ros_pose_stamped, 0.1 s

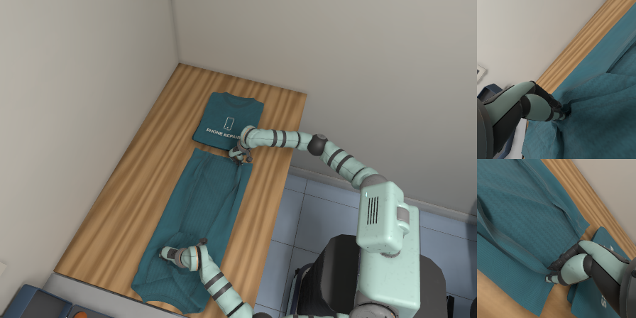R 658 -324 827, -30 0 -95, 95 -1 -30, 0, tips 11 28 106, 18 40 105, 4 42 106. L 784 161 837, 17 0 -99, -99 0 -17, 0, tips 11 -35 106, 17 -44 106, 3 -44 106. Base. Camera 493 461 2061, 12 -54 -83, -96 -28 5
right_pose: {position: {x: 0.6578, y: -0.3239, z: 0.8268}, orientation: {x: -0.702, y: -0.695, z: 0.108, w: 0.108}}
right_gripper: {position: 0.0001}
right_thumb: {thumb_x: 0.0114, thumb_y: 0.0285, thumb_z: 0.1060}
right_index: {index_x: 0.0180, index_y: 0.0403, index_z: 0.1048}
right_middle: {middle_x: 0.0036, middle_y: 0.0421, middle_z: 0.1063}
left_pose: {position: {x: 0.7844, y: 0.1615, z: 0.8365}, orientation: {x: -0.703, y: 0.706, z: -0.060, w: 0.062}}
left_gripper: {position: 0.0000}
left_thumb: {thumb_x: 0.0112, thumb_y: -0.0351, thumb_z: 0.1055}
left_index: {index_x: 0.0165, index_y: -0.0442, index_z: 0.1060}
left_middle: {middle_x: 0.0028, middle_y: -0.0436, middle_z: 0.1059}
base: {forward: 0.0000, left: 0.0000, turn_left: 0.000}

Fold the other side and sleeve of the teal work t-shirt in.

right_pose: {position: {x: 0.6615, y: -0.3246, z: 0.8271}, orientation: {x: -0.699, y: -0.693, z: 0.124, w: 0.124}}
right_gripper: {position: 0.0000}
right_thumb: {thumb_x: 0.0143, thumb_y: 0.0522, thumb_z: 0.0977}
right_index: {index_x: 0.0167, index_y: 0.0298, index_z: 0.1007}
right_middle: {middle_x: 0.0041, middle_y: 0.0341, middle_z: 0.1023}
left_pose: {position: {x: 0.7882, y: 0.1608, z: 0.8369}, orientation: {x: -0.703, y: 0.705, z: -0.065, w: 0.069}}
left_thumb: {thumb_x: 0.0149, thumb_y: -0.0559, thumb_z: 0.0975}
left_index: {index_x: 0.0163, index_y: -0.0300, index_z: 0.1001}
left_middle: {middle_x: 0.0038, middle_y: -0.0364, middle_z: 0.1024}
